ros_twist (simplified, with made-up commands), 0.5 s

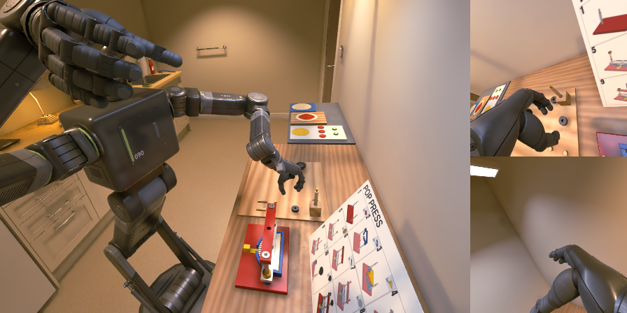R 492 -272 685, 85 35 -39, 45 -88 18, 96, tips 15 -12 123, 21 106 124, 4 106 125, -13 107 122, -28 104 102. L 469 240 138, 0 0 -100, -66 -75 0, 41, tips 15 -19 124, 24 -75 126, 6 -75 125, -10 -40 66, -21 -39 59. Base. Camera 693 -460 716, -47 73 -50, 87 49 -10

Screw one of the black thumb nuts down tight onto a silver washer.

right_twist: {linear: {x: 0.000, y: 0.000, z: 0.000}, angular: {x: 0.00, y: 0.00, z: 0.00}}
right_gripper: {position: 0.096}
right_thumb: {thumb_x: 0.000, thumb_y: 0.000, thumb_z: 0.000}
right_index: {index_x: 0.000, index_y: 0.000, index_z: 0.000}
right_middle: {middle_x: 0.000, middle_y: 0.000, middle_z: 0.000}
right_ring: {ring_x: 0.000, ring_y: 0.000, ring_z: 0.000}
right_little: {little_x: 0.000, little_y: 0.000, little_z: 0.000}
left_twist: {linear: {x: 0.016, y: 0.054, z: -0.083}, angular: {x: 0.01, y: -0.01, z: 0.73}}
left_gripper: {position: 0.042}
left_thumb: {thumb_x: 0.000, thumb_y: 0.000, thumb_z: 0.000}
left_index: {index_x: 0.000, index_y: 0.000, index_z: 0.000}
left_middle: {middle_x: 0.000, middle_y: 0.000, middle_z: 0.000}
left_ring: {ring_x: -0.002, ring_y: 0.000, ring_z: 0.002}
left_little: {little_x: 0.000, little_y: 0.000, little_z: 0.000}
cmd_vel: {linear: {x: 0.000, y: 0.000}, angular: {z: 0.000}}
